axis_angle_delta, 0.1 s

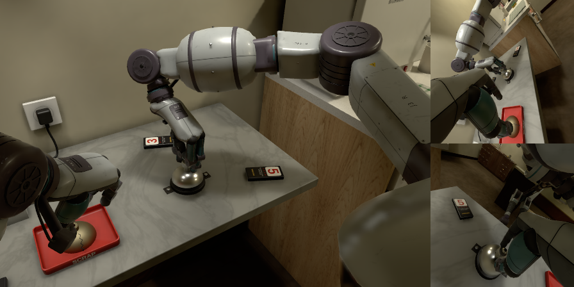R 742 -308 75, 1 2 -100, -98 17 0, 17, tips 21 32 153, 23 85 155, 9 54 93. L 671 7 187, 32 -1 -95, -15 99 -6, 38, tips 22 -18 153, 22 -99 155, 8 -54 93. Camera 244 200 640, 51 -64 -58, -77 -64 2

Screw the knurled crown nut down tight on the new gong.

right position: -0.1 -0.2 0.0; rotation: -0.06 -0.01 1.00 26.0; gripper: 1.7; thumb: 0.0 0.0 0.0; index: 0.0 0.0 0.0; middle: 0.0 0.0 0.0
left position: 0.0 0.0 0.0; rotation: -0.93 -0.21 -0.31 0.1; gripper: 3.8; thumb: 0.0 0.0 0.0; index: 0.0 0.0 0.0; middle: 0.0 0.0 0.0
